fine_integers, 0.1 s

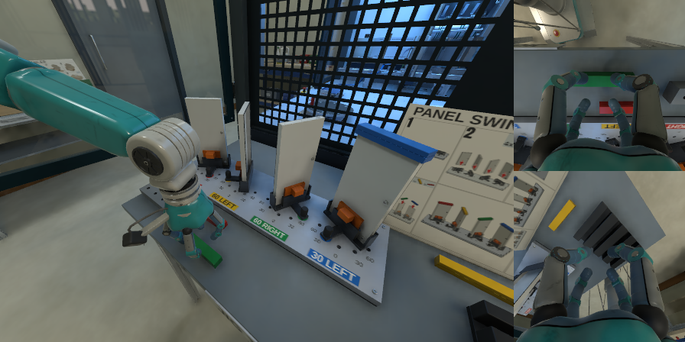R 345 -328 217, 0 0 -100, -98 21 0, 36, tips 0 -24 123, 25 0 123, 0 25 123, -25 0 123. L 291 237 45, 0 -1 -100, -56 83 0, 46, tips 0 30 123, 30 0 123, 0 -29 123, -30 0 123. Base. Head 25 37. Camera 155 37 375, 73 34 -60, 42 -91 0
34458,-32840,21690,19757,-24408,-35,3613,0,-2449,12308,2484,0,12290,0,2505,12294,-2491,0,12332,29148,23695,4491,9182,-30014,74,4574,0,2984,12307,3003,0,12340,0,-2930,12277,-2974,0,12307,0,0,0,4369,6375

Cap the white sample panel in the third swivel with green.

34452,-32839,21688,19755,-24405,-43,3664,0,-2406,12244,2531,0,12358,0,2501,12299,-2548,0,12324,29097,23597,2729,9177,-30018,78,4572,0,2986,12246,3065,0,12282,0,-2947,12288,-3005,0,12339,-4,0,-1,4369,6375
